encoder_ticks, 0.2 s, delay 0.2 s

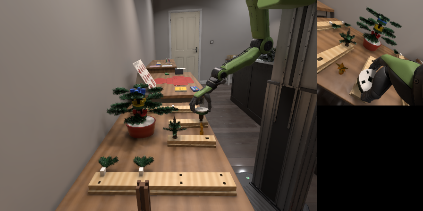R joints -27 6 94 -31 23, 300 -191 813, 2 14 -99, 96 -27 -2, 67, tips 15 5 124, 24 86 125, 6 88 125, -10 40 61. Torso joints 916. Base. Camera 741 652 1170, -21 -92 -32, -97 24 -5
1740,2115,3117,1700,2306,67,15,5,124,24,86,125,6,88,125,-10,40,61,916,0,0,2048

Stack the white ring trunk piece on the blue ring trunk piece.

1733,2128,3201,1605,2314,52,15,24,123,23,77,125,6,78,124,-10,42,57,916,0,0,2048
